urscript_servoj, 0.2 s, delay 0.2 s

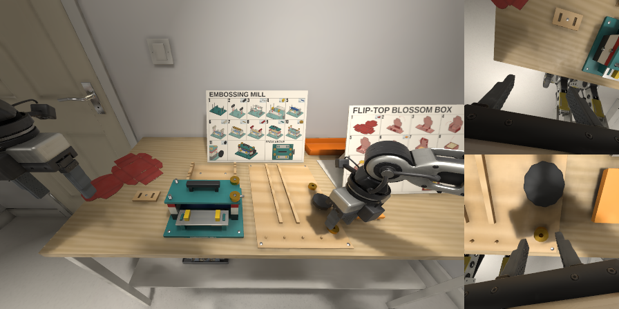R joints 100 71 -112 125 -94 78 39, 346 -284 46, 0 0 -100, 25 -97 0, 45. L joints 105 81 -85 123 103 -105 44, 328 335 191, 0 0 -100, 1 -100 0, 87. Torso joints 354. Base. Head 0 37. Camera 127 0 436, 80 0 -61, 0 -100 0
servoj([1.7447, 1.2470, -1.9496, 2.1815, -1.6470, 1.3611, 0.6798]) # right
rq_move(150) # right
servoj([1.8294, 1.4125, -1.4871, 2.1458, 1.7911, -1.8280, 0.7699]) # left
rq_move(54) # left
set_torso([0.354])
set_base([0.000, 0.000, 0.0000])
set_head([-0.0011, 0.6505])

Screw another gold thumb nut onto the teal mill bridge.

servoj([1.7327, 1.2308, -2.0076, 2.1680, -1.6853, 1.3032, 0.9245]) # right
servoj([1.8283, 1.4128, -1.4880, 2.1466, 1.7898, -1.8264, 0.7699]) # left
set_base([0.000, 0.000, -0.0003])
set_head([-0.0037, 0.6507])
